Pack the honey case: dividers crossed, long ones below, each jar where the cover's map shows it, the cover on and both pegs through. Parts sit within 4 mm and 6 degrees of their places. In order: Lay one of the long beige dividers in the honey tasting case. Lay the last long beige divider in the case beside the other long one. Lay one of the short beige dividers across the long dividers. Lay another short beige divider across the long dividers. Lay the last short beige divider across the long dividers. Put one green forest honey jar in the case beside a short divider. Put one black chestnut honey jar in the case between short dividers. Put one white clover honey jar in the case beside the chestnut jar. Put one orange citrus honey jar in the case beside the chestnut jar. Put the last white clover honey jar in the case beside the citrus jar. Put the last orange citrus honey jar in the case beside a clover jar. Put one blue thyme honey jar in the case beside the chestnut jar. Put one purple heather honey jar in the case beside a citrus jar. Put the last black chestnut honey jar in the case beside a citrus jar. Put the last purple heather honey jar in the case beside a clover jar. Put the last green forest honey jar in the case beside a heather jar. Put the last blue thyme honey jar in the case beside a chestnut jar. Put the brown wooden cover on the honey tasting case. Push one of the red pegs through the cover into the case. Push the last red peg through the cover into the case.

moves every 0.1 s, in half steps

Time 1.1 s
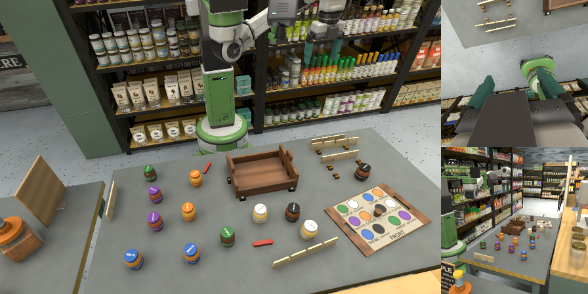C541 R586589465500600500401500483094e581550546

hold
R500496500
R500484500e500484500
R500468500e500468500
R500456500e500458500
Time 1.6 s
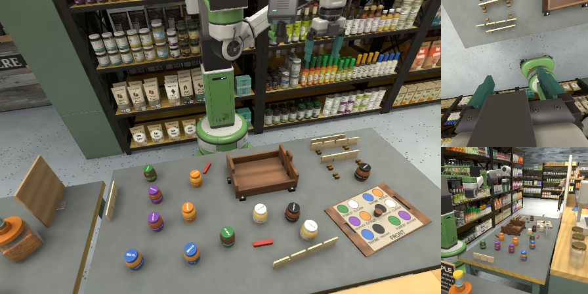C541 R586585465500600500401500483094e581546546

R500448500e499454498
R498446501e499452498
R498450501e500454500
R500458500e500456500
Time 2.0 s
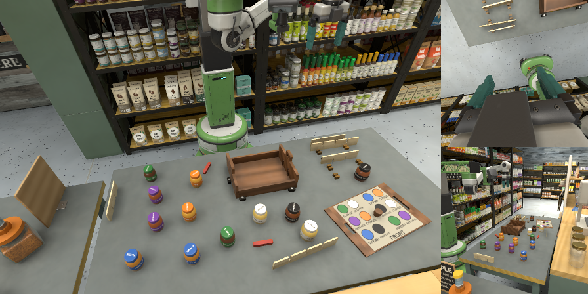C541 R586575465500600500401500483094e581536545

R500458500e500456500
R500456500e500456500
R500456500e500458500
R500460500e500460500
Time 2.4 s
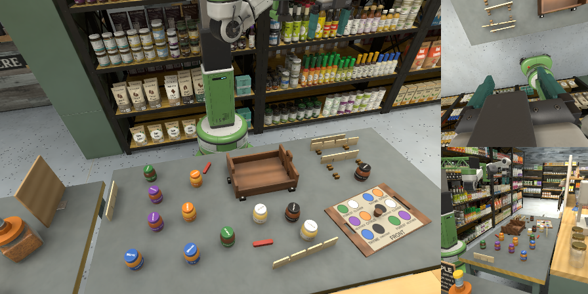C541 R587566465500600500401500483094e581527545

R498460501e500460500
R498468501e501462502
R500480500e501474502
Re501488502
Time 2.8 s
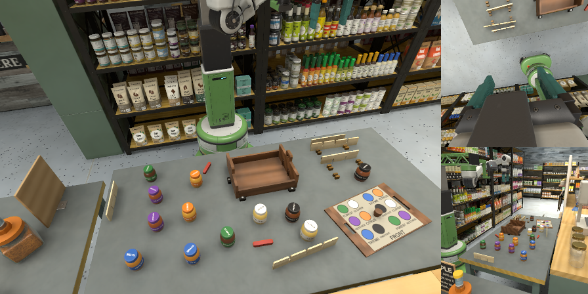C541 R586559465500600500401500483094e581520546

hold
hold
hold
Re506510498
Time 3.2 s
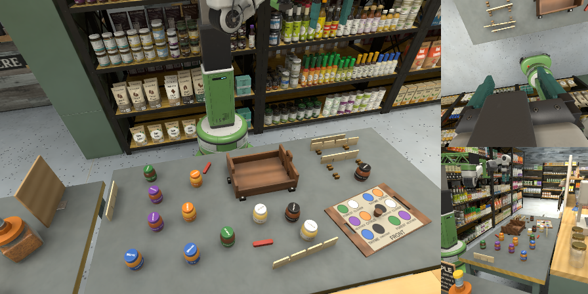C541 R586559465500600500401500483094e581519546

Re513524495
Re519536492
R500502500500500500460e518536491
R504514498500498500460e509520496
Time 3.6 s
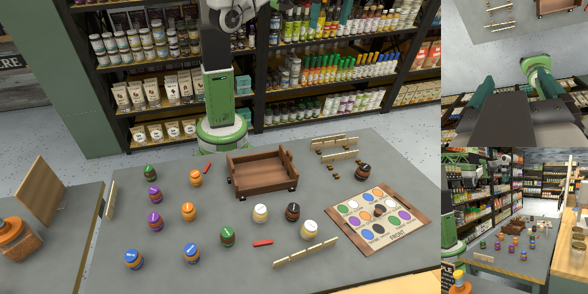C541 R587560465500600500401500483094e585526544

R508530494500496500460e504510498
R515556489500488500460e507518497
R524578484500478500460e513534495
R528594480500470500460e516542491
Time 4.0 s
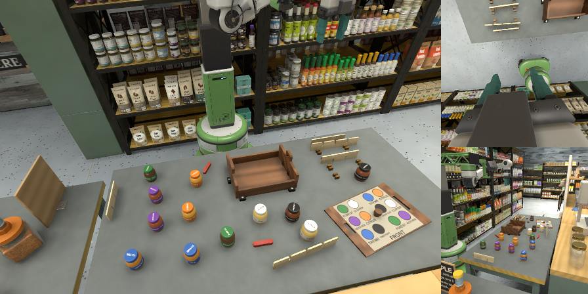C541 R590570463500600500403500475065e586530544

R530600479500464500460e517546489
R532600478500462500460e517546484
R532598478500460500466e515546485
R532596478499460498500e514546481
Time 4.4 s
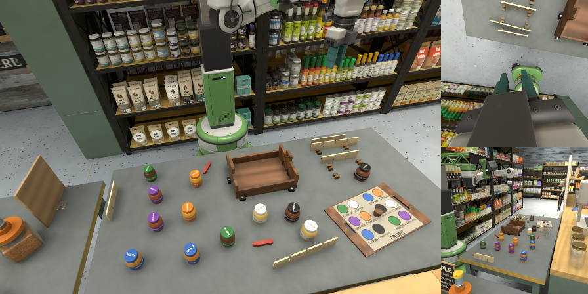C541 R596592458499600500414500449029e590540540

R534592477499460498500e513548479
R534588477500460500500e514558475
R532584478500460500500e512562476
R532580478499462498500e509554475
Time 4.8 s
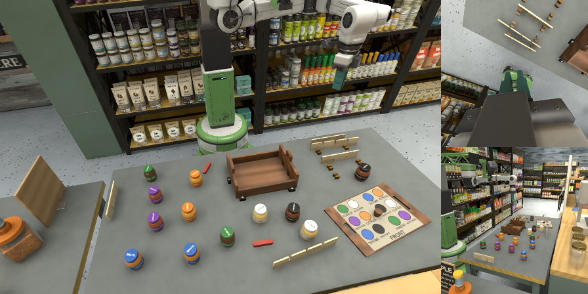C541 R604613453500600500435500424013e593552535

R532578478499462498500e507544475
R532576478499460498500
R532572478500460500500
R533566476500462500500
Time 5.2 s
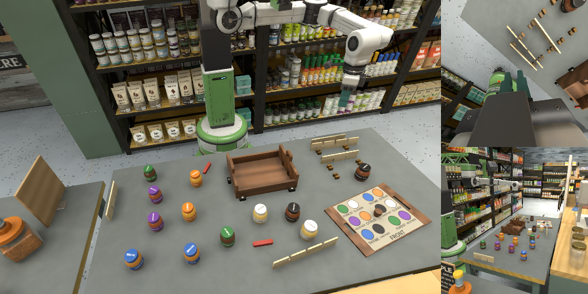C541 R611629448499600501459500409013e594561529

R532564478499462498500
R532560478499460498500e500532470
R533558480499460498500e500530468
R533556476500460500500e497530467
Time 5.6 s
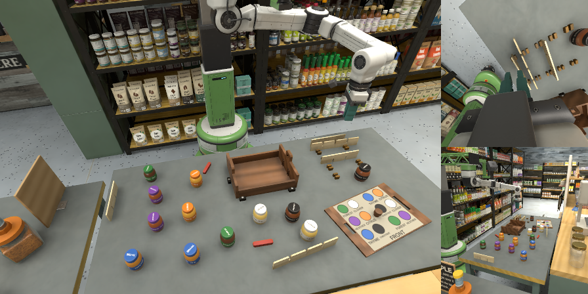C541 R618642443500600500488500401013e594569522

R532552478500462500500e497530462
R532550478499466498500
R529548482499472498500
R520540485499482498500
